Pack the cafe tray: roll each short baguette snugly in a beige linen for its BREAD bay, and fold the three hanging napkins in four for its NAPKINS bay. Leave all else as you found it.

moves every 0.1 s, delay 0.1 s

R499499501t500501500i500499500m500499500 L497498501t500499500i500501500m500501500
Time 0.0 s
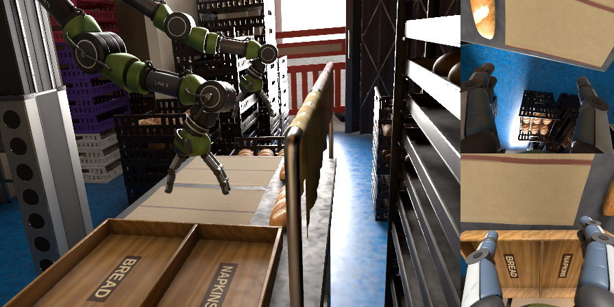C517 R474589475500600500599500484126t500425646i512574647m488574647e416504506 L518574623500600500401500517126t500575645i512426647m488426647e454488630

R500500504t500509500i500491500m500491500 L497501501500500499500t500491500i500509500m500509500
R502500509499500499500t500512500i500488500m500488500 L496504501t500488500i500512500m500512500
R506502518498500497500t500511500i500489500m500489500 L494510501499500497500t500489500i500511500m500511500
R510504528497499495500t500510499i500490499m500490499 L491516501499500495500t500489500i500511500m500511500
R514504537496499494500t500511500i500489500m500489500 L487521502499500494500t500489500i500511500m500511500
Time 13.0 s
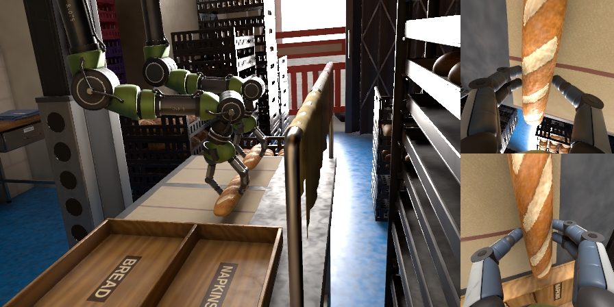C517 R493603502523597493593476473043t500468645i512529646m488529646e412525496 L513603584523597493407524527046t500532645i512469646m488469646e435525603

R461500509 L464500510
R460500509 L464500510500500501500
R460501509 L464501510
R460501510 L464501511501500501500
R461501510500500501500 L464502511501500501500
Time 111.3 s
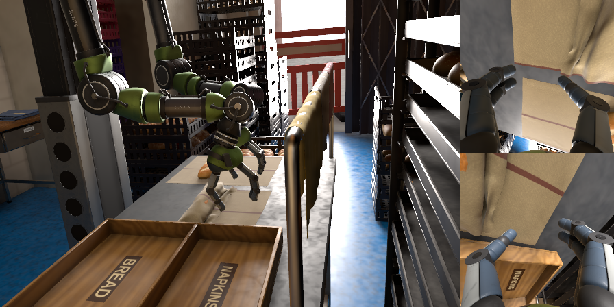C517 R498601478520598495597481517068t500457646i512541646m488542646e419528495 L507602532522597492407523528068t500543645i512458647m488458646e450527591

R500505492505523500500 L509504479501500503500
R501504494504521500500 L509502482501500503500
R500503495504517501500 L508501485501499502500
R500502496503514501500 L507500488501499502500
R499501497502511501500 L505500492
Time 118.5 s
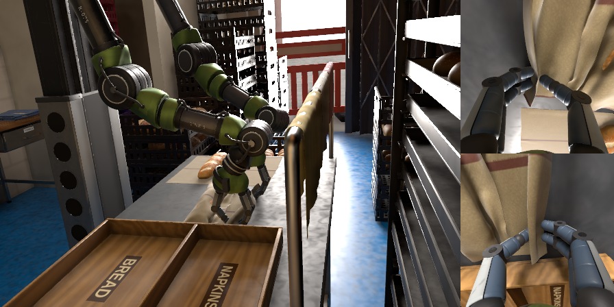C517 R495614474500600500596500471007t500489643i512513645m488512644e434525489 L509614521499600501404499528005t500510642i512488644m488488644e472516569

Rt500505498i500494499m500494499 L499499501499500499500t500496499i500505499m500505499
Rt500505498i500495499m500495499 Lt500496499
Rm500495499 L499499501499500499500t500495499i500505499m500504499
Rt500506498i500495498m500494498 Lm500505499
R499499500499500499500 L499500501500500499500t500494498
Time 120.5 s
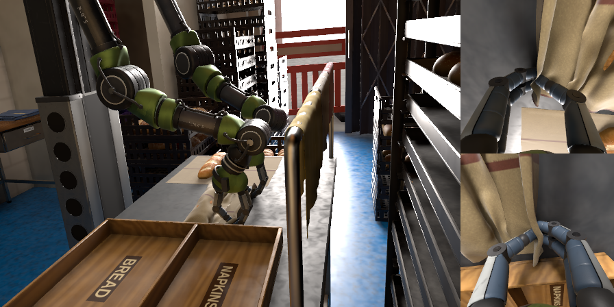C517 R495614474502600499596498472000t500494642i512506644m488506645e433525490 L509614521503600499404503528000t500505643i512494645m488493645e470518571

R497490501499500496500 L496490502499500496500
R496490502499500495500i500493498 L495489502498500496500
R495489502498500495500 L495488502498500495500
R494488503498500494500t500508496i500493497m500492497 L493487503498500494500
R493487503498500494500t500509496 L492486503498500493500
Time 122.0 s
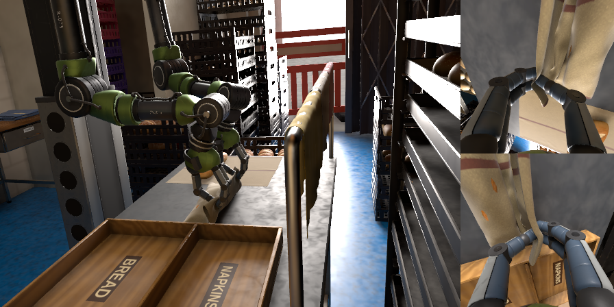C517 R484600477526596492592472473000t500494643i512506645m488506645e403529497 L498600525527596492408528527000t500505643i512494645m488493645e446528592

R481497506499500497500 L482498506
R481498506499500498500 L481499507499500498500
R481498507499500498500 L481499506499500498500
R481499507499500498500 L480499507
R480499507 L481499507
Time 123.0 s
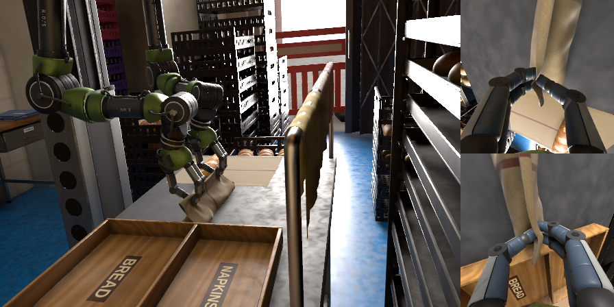C517 R469599481532594490590466473000t500494643i512506645m488506645e384526502 L483599529533594490410534526000t500505643i512494645m488493645e437529604

R482505506 L482505506
R482506506 L482506506
R482506506 L483507507
R483507506 L483508506
R483508506 L483508506
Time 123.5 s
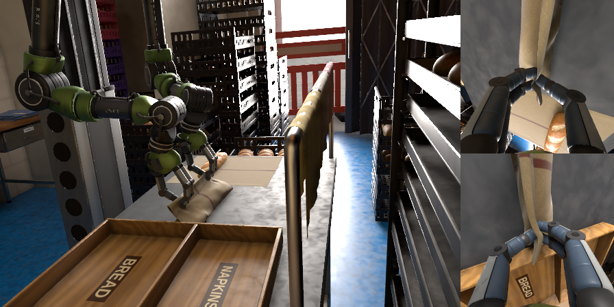C517 R461601484533594490590466473000t500494643i512506645m488506645e377523503 L475601532533594490410534526000t500505643i512494645m488493645e435529609

R484509506 L483509506
R484510505 L484509505
R484510505 L485509505
R486509504 L487509505
R487509504 L488509505
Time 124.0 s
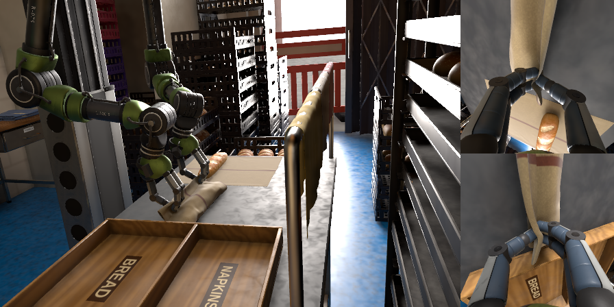C517 R454605486533594490590466473000t500494643i512506645m488506645e371521504 L468605533533594490410534526000t500505643i512494645m488493645e434528612

R488509504 L489509504
R489508504 L490508503
R491507503 L491508503
R492507503 L492507503
R494507502 L493506503
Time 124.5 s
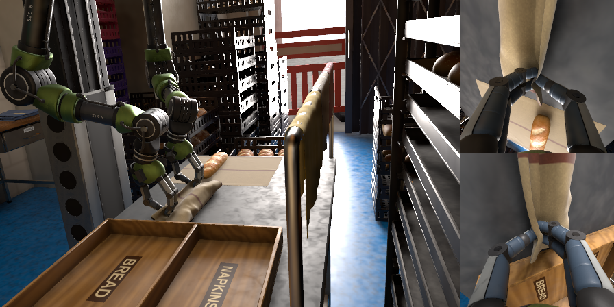C517 R450608487533594490590466473000t500494643i512506645m488506645e368520504 L464608535533594490410534526000t500505643i512493645m488493645e434528614

R495507501 L495505502
R497507501 L497505501
hold
R499504500 L499502500
hold
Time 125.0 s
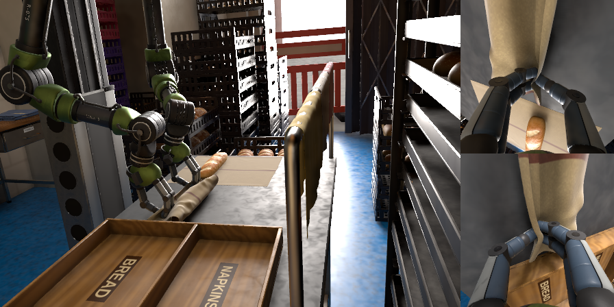C517 R447610488533594490590466473000t500494643i512506645m488506645e367519504 L461611536533594490410534526000t500505643i512494645m488493645e434528615

L500501500
hold
hold
R497505501501499503500t500506497i500495498m500494497 L496502501502500502500t500494497i500506497m500506497
R493507502502499506500t500495501i500506501m500505500 L492503503502500505500t500506501i500495500m500495500
R491508502502499508500t500481503i500517502m500517502 L490504503503500507500t500519502i500483501m500483501
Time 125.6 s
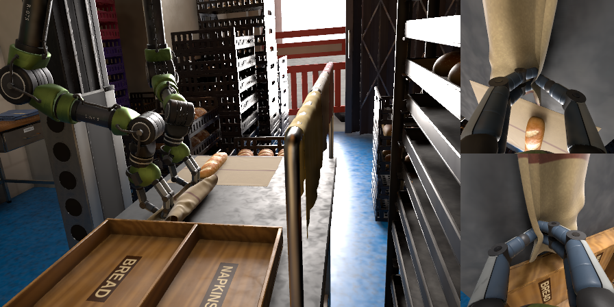C517 R447610488533594490590466473000t500494643i512506645m488506645e366519504 L461611536532594490410534526000t500505643i512494645m488493645e434528615

R491507502502500509500t500477503i500521502m500521502 L491504503503500508500t500523503i500479502m500479502
R493504502502500508500i500518501m500517501 L492503502503500508500t500518502i500482501
R492502502502500508500i500509500 L493502502502500508500i500491500
R491503503503500508500t500493501 L492502502502500508500m500497500
R491504503503500508500 L492503503502500508500t500503500i500499500
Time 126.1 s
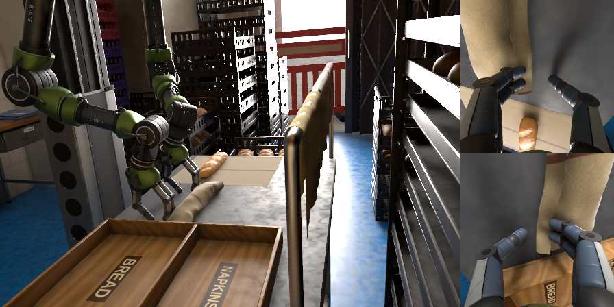C517 R443613489522597493594477473035t500475645i512527647m488527647e369521504 L457612537522597494407523528037t500527645i512473646m488473647e435528613

R491504503503500508500t500493501 L492503503503500508500t500503500
R491504503503500509500t500492501 L491503503503500508500
R490504503502500508500 L491502503503500507500
R490503503502500507500t500491501 L491502503502500506500t500503501
R490503503501500505500 L492501503501500505500t500503501
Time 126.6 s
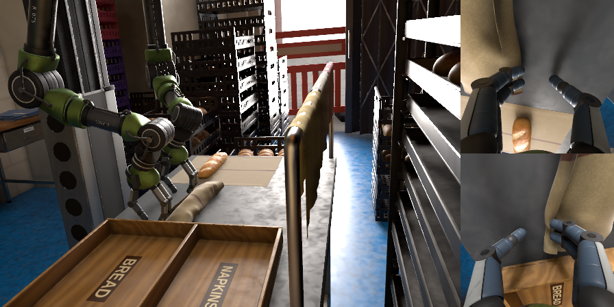C517 R439613490510599497596490472038t500473645i512528647m488528647e373522504 L453613538510599497405510528039t500528645i512472646m488472647e435528611

R490502503501500504500 L492501503501500504500t500503501
R490502503501500503500 L491501503501500503500
R489502503501500503500 L491500503501500503500t500503500
R489501503501500502500t500497501 L490500503501500502500
R489501504501500502500 L490500504501500502500t500501500
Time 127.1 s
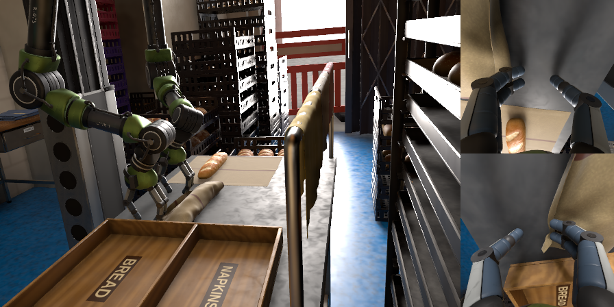C517 R436614491503600499596496472043t500468645i512528647m488528647e374522503 L449614539504600499404504528041t500530646i512472646m488472647e435528610

R489501504t500498501 L489500504t500498500
R489501504500500502500t500499501 L489500504500500502500
R489501503t500500501 L490499503500500502500t500498500
R489501503t500501501 L490499503
R489501503501500501500t500501500 L491499503
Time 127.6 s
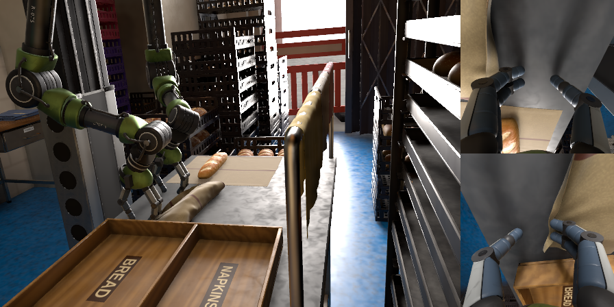C517 R431614492501600499596499472044t500468646i512528647m488528646e371521503 L445614540501600500404501528040t500530646i512472646m488472647e435528612

R490501503t500501500i500499500 L491500503
R491500503t500501500m500499500 L492500503
R492500503 L493500502
R493500502t500502499 L494499502
R493499502 L494498502
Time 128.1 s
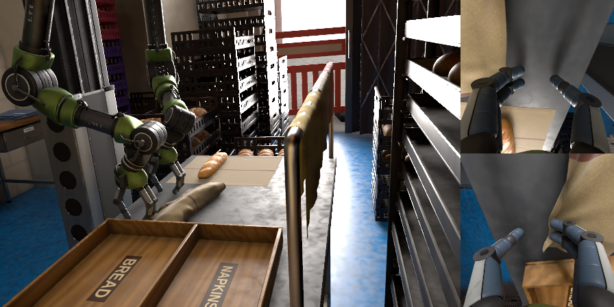C517 R428614493500600500596500472042t500470646i512529647m488528646e369520504 L441613542501600500404501528040t500529646i512472646m488472647e435528614

R494498502 L494498502
R495498502 L495498502
hold
Ri500499500
hold
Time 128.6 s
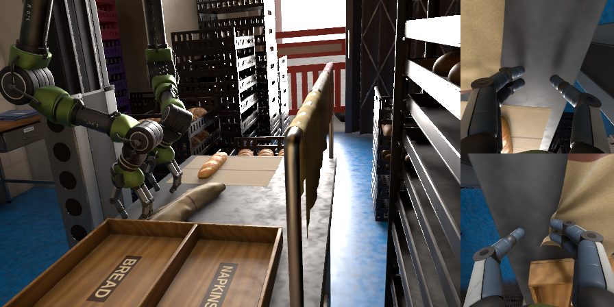C517 R425613494500600500596500472040t500471645i512528647m488528646e367519504 L439613542501600500404501528040t500529646i512472646m488472647e435528615

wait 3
R500500500 L500500500
hold
hold
R500498500t500491500i500509500m500509500 L500498500t500508500i500492500m500491500
R501495500499500499500t500483500i500517500m500517500 L500495501t500513500i500487500m500487500
R502490500499500498500t500479500i500521500m500521500 L501490503500500499500
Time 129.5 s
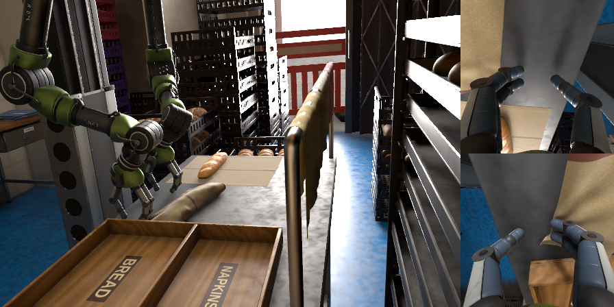C517 R425613494500600500596500472047t500467645i512531647m488531647e367519504 L439612542501600500404500528047t500533646i512469646m488469647e435528615

R502487500498501496500 L501486505499500498500
R504484499498502495500 L502485507499500497500
R506483500498502494500 L502485509499500497500
R509484501498503493500 L503488512
R511485504498504493500 L504491515500500498500m500499500
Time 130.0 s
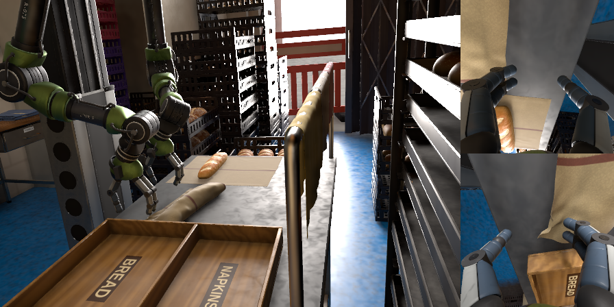C517 R427607493506600498595494471083t500449645i512549647m488549647e363517505 L440607545504600499404504528065t500542646i512459646m488460647e434527620

R513486505497505493500 L505494518
R515487507497505493500 L506495521500500499500
R516490508497505493500 L506495523
R517492509498505493500 L506496524
R518493509498504495500 L506497526500500499500
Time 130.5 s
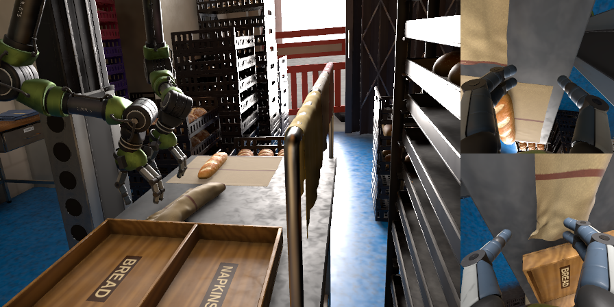C517 R433602496516598493592483465083t500449645i512549647m488549646e359516500 L442604553505600499404505528066t500542646i512459646m488459647e430525626

R518494509499504497500 L507497526
R519496509500503498500 L507498526
R519497509500503499500 L507498525
R520497510500503499500 L506499524500500499500
R521497510500503499500 L506500524
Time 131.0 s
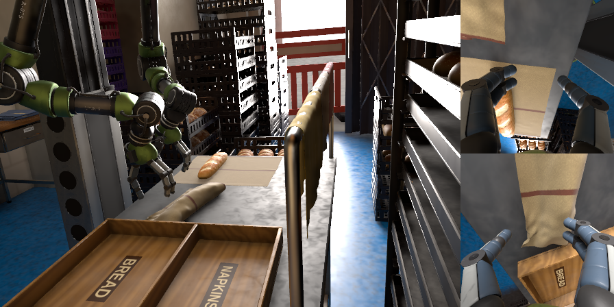C517 R441600500520598490589478460083t500449645i512549647m488549646e363518494 L445603564506600499404506528066t500542646i512459646m488459647e424522633

R522497511500503499500 L505501524
R522497511500503499500 L505502523
R521498511500503499500 L504502522
R519499511500503499500 L504502520
R517499510 L504502517
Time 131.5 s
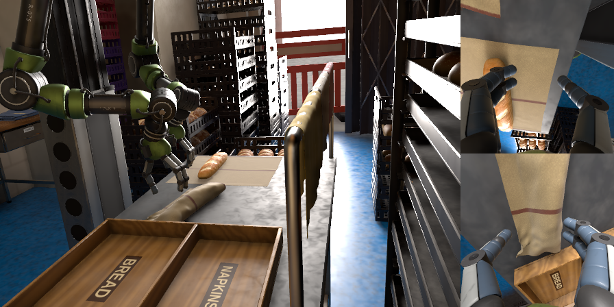C517 R450598505521597489587477456083t500449645i512549647m488549646e370521491 L447604574506600498404506528066t500542646i512459646m488459647e415519637

R515499508500502499500 L503502515
R512499506 L502502510
R508500504 L501501508
L501501504
hold
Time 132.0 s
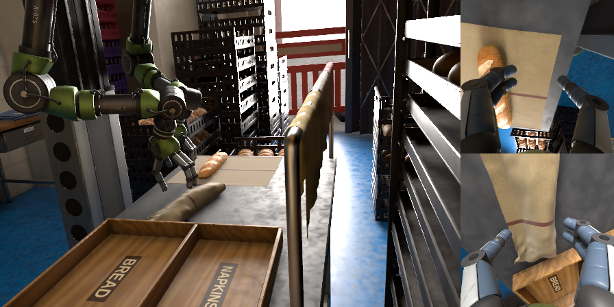C517 R456598508521597489585476454083t500449645i512549647m488549646e376523490 L448604579506600499404506528066t500542646i512459646m488459647e410518636

R500500500
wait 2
R503500499
R506500498
R511500496
R515500494500500501500
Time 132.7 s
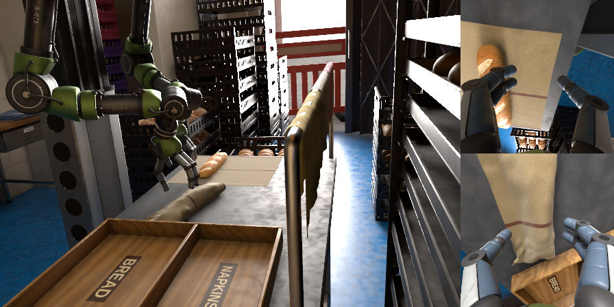C517 R457598507521597489585476454083t500449645i512549647m488549646e377524490 L448605579506600499404506528066t500542646i512459646m488459647e409517636

R520499492
R521500491500500501500
R520500492500499501500
R518500493
R514500495500499501500
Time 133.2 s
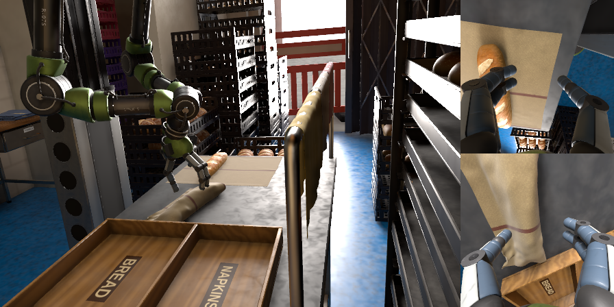C517 R465598505520597489586477454083t500449645i512549647m488549646e384526494 L448605579506600499404506528066t500542646i512459646m488459647e409517636

R511500496501500501500
R507501497501500501500
R504502498501500501500
R501506499501500503500
R498511501502500504500
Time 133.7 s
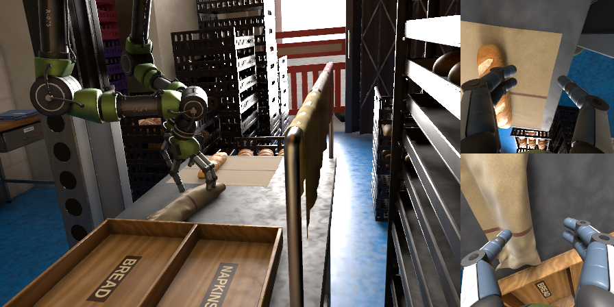C517 R469599503518598490587479455083t500449645i512549647m488549646e389527495 L448605579506600499404506528066t500542646i512459646m488459647e409517636

R496515502502500505500
R494516503503500505500
R494516503503500505500
R494515503503500504500
R495515503502500504500
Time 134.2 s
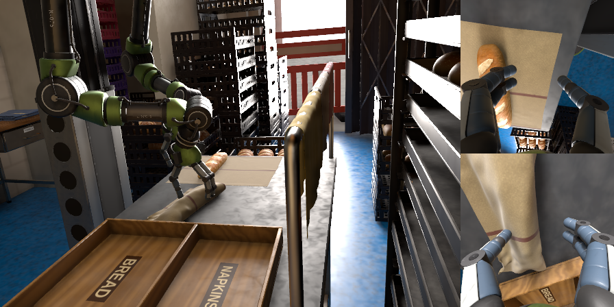C517 R467605504511599494588487454083t500449645i512549647m488549646e393528495 L448605579506600499404506528066t500542646i512459646m488459647e409517636

R496514502502500504500
R497513501502500504500
R499511500502500503500
R499508500
R499506500501500501500
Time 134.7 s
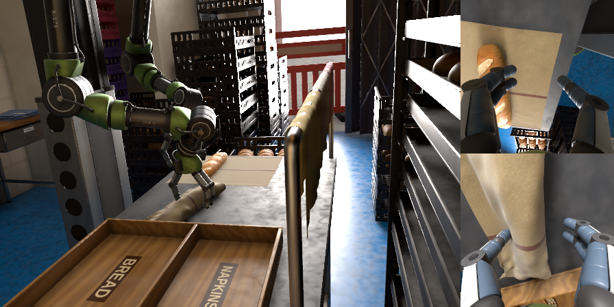C517 R466611505506600496588493454084t500449645i512549647m488549646e396528496 L448605579506600499404506528066t500542646i512459646m488459647e409517636

R499503500
hold
hold
R499500500t500505500i500496500m500496500
R498500501t500513500i500488500m500488500
Ri500488500m500488500
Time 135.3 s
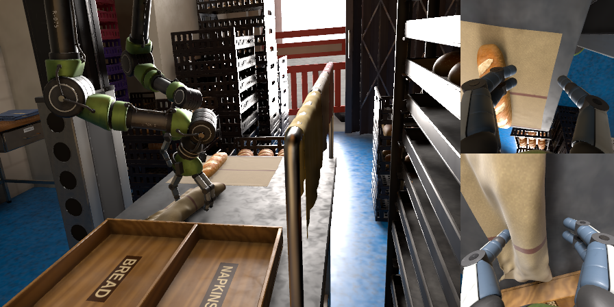C517 R466612505505600497588494454083t500449645i512549647m488549646e397528496 L448605579506600499404506528066t500542646i512459646m488459647e409517636

R497500502t500512500i500488500m500488500
Rt500504500i500498500m500498500
R497500501t500509499i500494499m500494499
R497500501t500503500i500497500m500497500
R497500501t500505500i500495500m500495500
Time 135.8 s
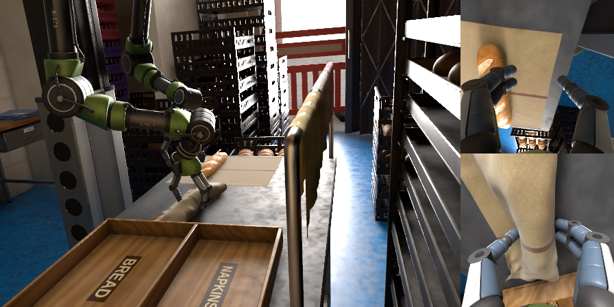C517 R465612505505600497588494454053t500465645i512535646m488535646e396528496 L448605579506600499404506528066t500542646i512459646m488459647e409517636

R497500501t500503500i500496500m500496500
R497500501t500507499i500495499m500495499
R497500501t500518495i500486497m500486497
R497500502t500528491i500478495m500478495
R497500502t500528491
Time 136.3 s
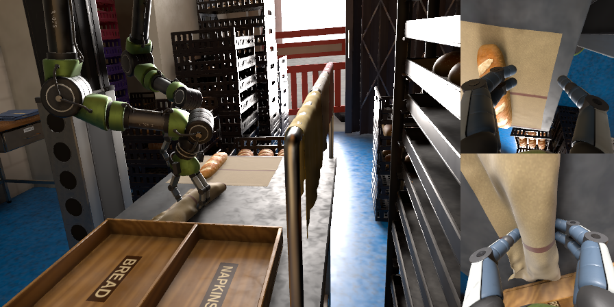C517 R464612506505600497588494454051t500466645i512534646m488534646e395528496 L448605579506600499404506528066t500542646i512459646m488459647e409517636

R497500501t500525492i500479495m500480495
Ri500479495m500479495
R499501500t500524493
hold
hold
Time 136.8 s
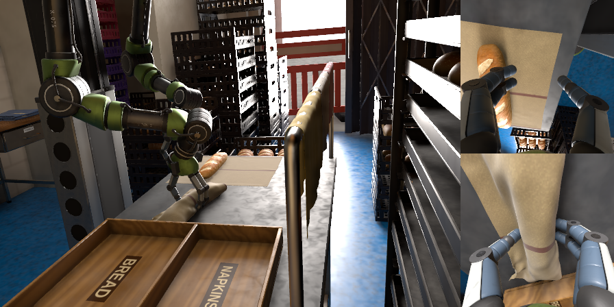C517 R463612506505600497588494454050t500467645i512535647m488535646e394528495 L448605579506600499404506528066t500542646i512459646m488459647e409517636

Rt500525493
hold
R499500500500500500500
hold
hold
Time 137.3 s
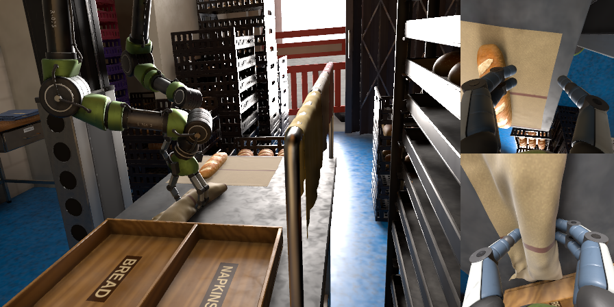C517 R463612506505600497588494454050t500468645i512535647m488534646e394528495 L448605579506600499404506528066t500542646i512459646m488459647e409517636

hold
hold
Rt500524493
hold
hold
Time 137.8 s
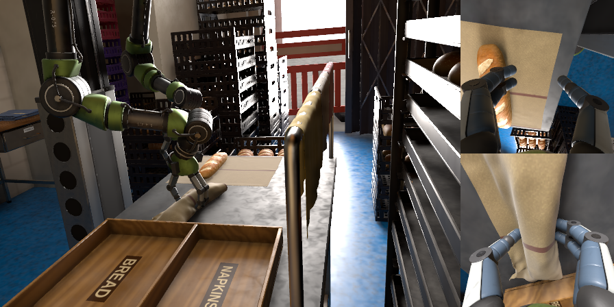C517 R463612506504600497588495454050t500467645i512535647m488534646e394528495 L448605579506600499404506528066t500542646i512459646m488459647e409517636

hold
hold
hold
Rm500480496
hold
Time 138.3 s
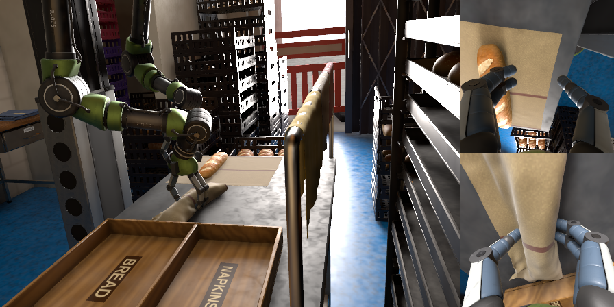C517 R463612506505600497588494454050t500468645i512535647m488534646e394528495 L448605579506600499404506528066t500542646i512459646m488459647e409517636

hold
hold
Ri500479495
hold
Rt500523493
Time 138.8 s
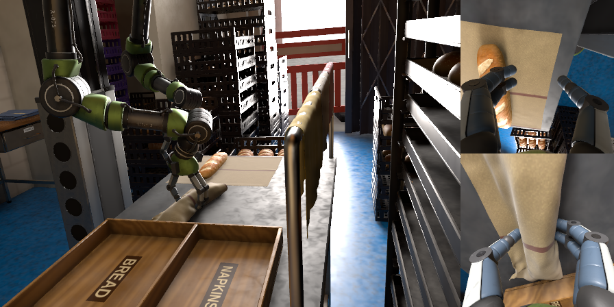C517 R463612506504600497588495454050t500468645i512535647m488534647e394528495 L448605579506600499404506528066t500542646i512459646m488459647e409517636

Rm500481495
hold
Rt500524493m500480495
hold
Ri500478495
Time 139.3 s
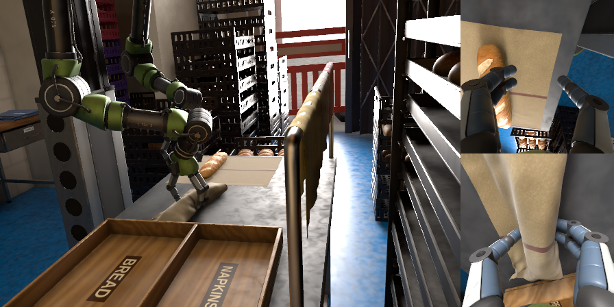C517 R463612506505600497588495454050t500468644i512535646m488534646e394528495 L448605579506600499404506528066t500542646i512459646m488459647e409517636

hold
Rt500524493
hold
hold
hold
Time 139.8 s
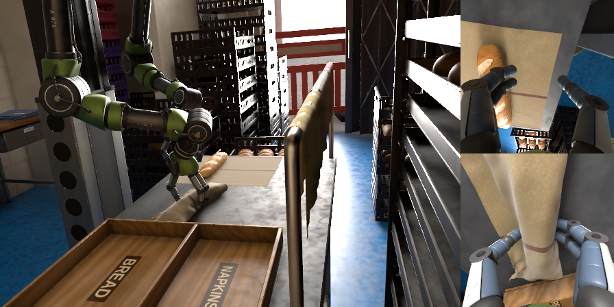C517 R463612506505600497588495454050t500468644i512535646m488534646e394528495 L448605579506600499404506528066t500542646i512459646m488459647e409517636

hold
hold
hold
hold
hold
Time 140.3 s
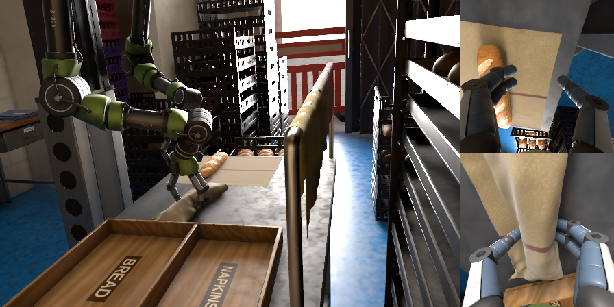C517 R463612506504600497588495454050t500468644i512535647m488534646e394528495 L448605579506600499404506528066t500542646i512459646m488459647e409517636

hold
hold
hold
hold
hold
